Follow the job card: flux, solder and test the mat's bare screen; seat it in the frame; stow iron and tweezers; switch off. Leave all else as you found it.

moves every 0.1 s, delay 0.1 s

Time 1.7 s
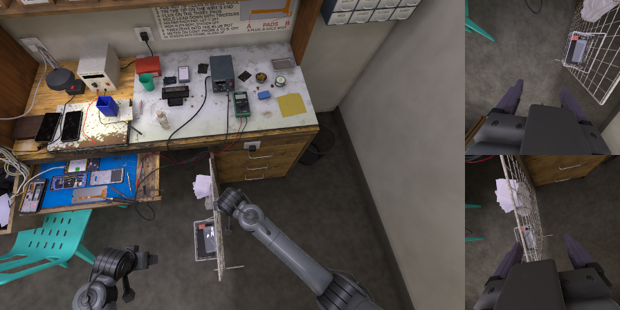C566 R502719296493596526599503516072e574651224 L427713247500600500599500510061e455645166 E494566

R541468513529493508461 L532488525500500500461
R541468513530493508500 L523490519
R542468512530494508500 L514494512
R542466512531494509500 L506498505
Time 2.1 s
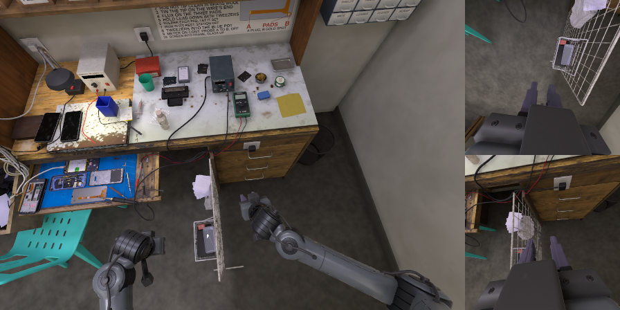C566 R520704301478575563596505527033e608639226 L438709256500600500599500511022e452647170 E494566

R542465511531494508500 L502500501
R541466510529494507500
R536470509526495506500
R527477507520496505500
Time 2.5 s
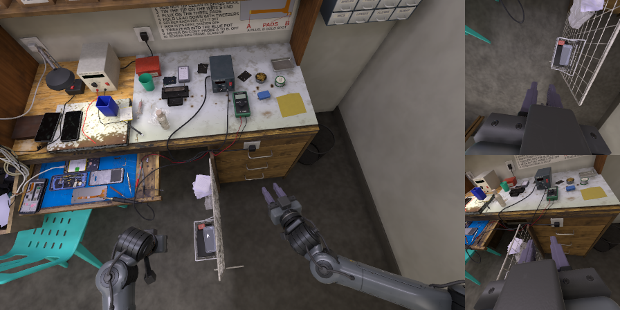C566 R537690305465540585593502538033e624628221 L439709256500600500599500510022e452647170 E494566

R517485505513498503500
R509493503507499502500
hold
hold
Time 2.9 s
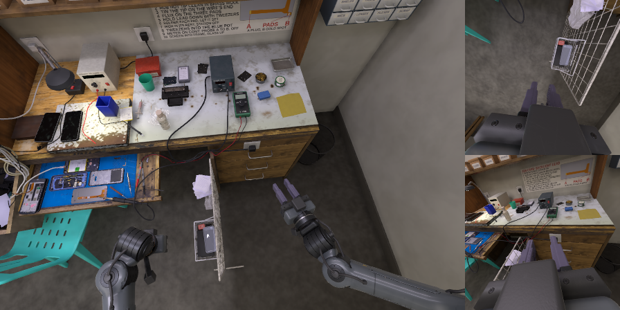C566 R542686306461528588592500540033e626626220 L439709256500600500599500510022e452647170 E494566

hold
B501501500
B504506501
B509512502
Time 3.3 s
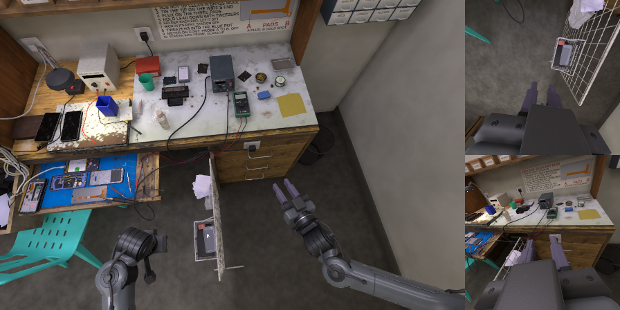C566 R541686307461528588592500540033e625626221 L438709256500600500599500511022e451647170 E494566

B514518503
B518524503
B522529504
B526534505
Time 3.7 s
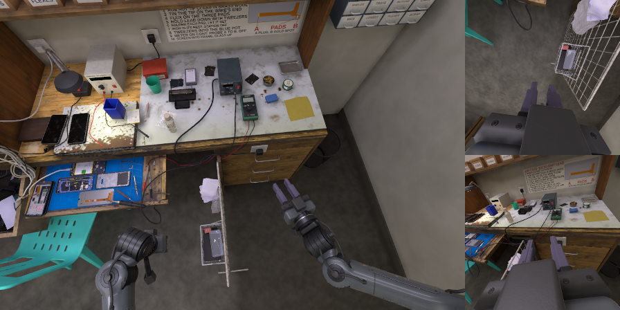C566 R537686310461528588591500540033e621626224 L433709259500600500599500511022e446646174 E494566

L499499501 B529539506
B532543506
B535547507
B538550507
